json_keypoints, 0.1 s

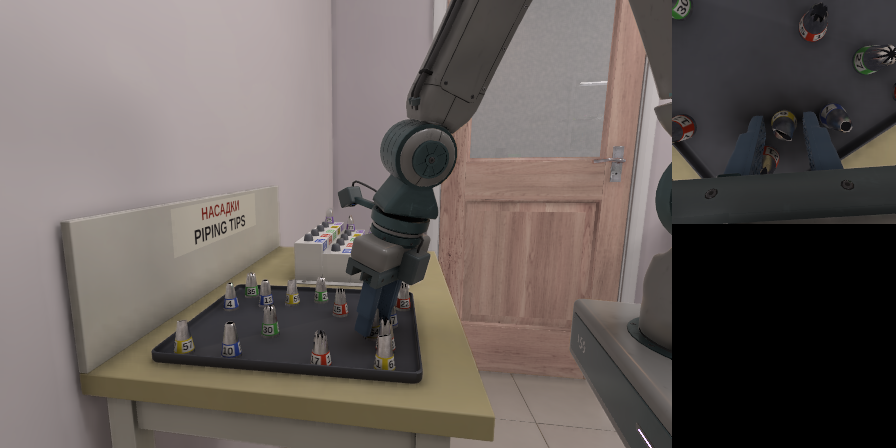R 438 25 29, 24 -10 -97, -38 -93 0, 33. Camera 336 484 233, 31 -94 -16, -95 -32 -1
{"arm": {"points": [408.9, 36.1, 145.2, 447.6, 49.0, 29.3, 427.6, 0.0, 29.2]}}

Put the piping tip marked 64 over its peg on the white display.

{"arm": {"points": [408.9, 36.1, 145.3, 444.2, 40.7, 29.4, 431.0, 8.4, 29.4]}}
